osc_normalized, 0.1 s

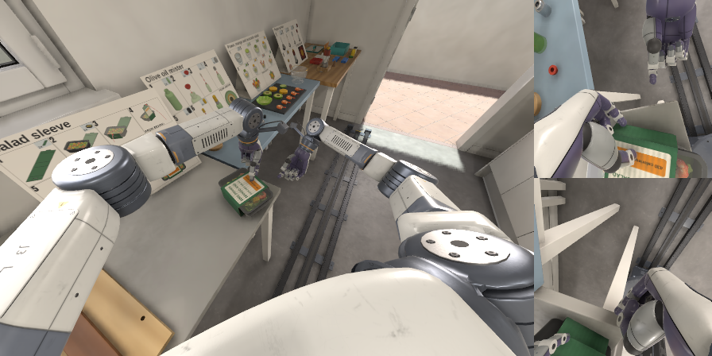R 523 -259 781, -31 93 -21, 7 -20 -98, 0, tips 21 44 80, 17 48 125, 6 43 74, -10 40 66, -22 39 59. L 523 -156 833, -45 26 -85, -74 43 52, 24, tips 11 -18 124, 15 -68 125, 7 -44 68, -10 -41 60, -21 -40 55. Base. Camera 120 -30 1303, 60 -26 -76, -40 -92 0

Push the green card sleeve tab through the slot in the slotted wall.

[-0.012, 0.022, 0.046, -0.096, -0.024, -0.002, 1.00, 0.000, 0.000, 0.000, 0.000, 0.000, 0.000, 0.000, 0.000, 0.000, 0.000, 0.000, 0.000, 0.000, 0.000, 0.000, 0.000, 0.000, 0.000, 0.000, 0.000, 0.000, 0.82, 0.000, 0.000, 0.000, 0.000, 0.000, 0.000, 0.000, 0.000, 0.000, 0.000, 0.000, 0.000, 0.000, 0.000, 0.000, 0.000, 0.000, 0.000]
